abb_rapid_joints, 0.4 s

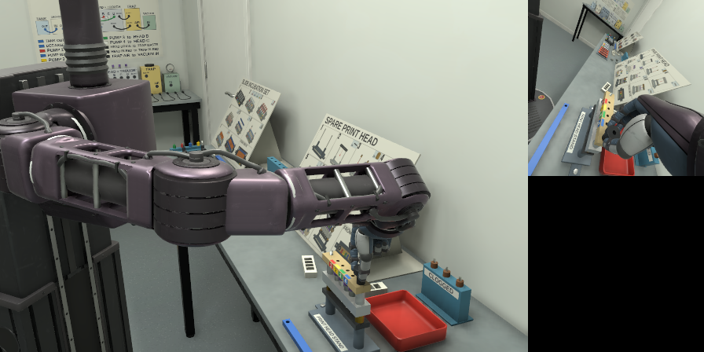R joints 89 13 -96 65 129 -71 -70, 496 67 154, -7 0 -100, -42 91 3, 15, tips 13 24 104, 20 51 105, 5 52 106, -8 34 53, -18 33 48. Torso joints 713. Base. Camera 676 -637 559, -42 85 -33, 90 43 -3
MoveAbsJ [89.0,12.6,-96.1,64.7,129.4,-71.4,-70.0], vmax, fine, tool0;
g_MoveTo 14.9;
Set_thumb [12.8,24.1,104.4];
Set_index [20.2,50.9,105.2];
Set_middle [4.8,52.2,105.7];
Set_ring [-7.9,33.6,52.6];
Set_little [-17.5,32.6,47.8];
Set_torso [713.2];
Set_base [0.0,0.0,0.0];

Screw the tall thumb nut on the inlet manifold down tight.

MoveAbsJ [90.4,15.5,-98.4,70.4,128.9,-63.8,-61.8], vmax, fine, tool0;
g_MoveTo 0.4;
Set_thumb [14.8,48.8,95.1];
Set_index [17.8,38.3,100.5];
Set_middle [4.4,38.6,99.7];
Set_ring [-7.8,33.5,48.9];
Set_little [-17.1,32.8,44.1];
